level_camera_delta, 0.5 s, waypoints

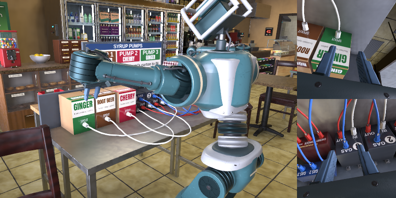R 217 293 1578, -29 90 31, -73 0 -69, 40. L -264 290 1056, -29 90 32, -73 1 -69, 40. Base. Camera 1326, 0 27 96, 100 -2 0

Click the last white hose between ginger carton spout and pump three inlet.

done
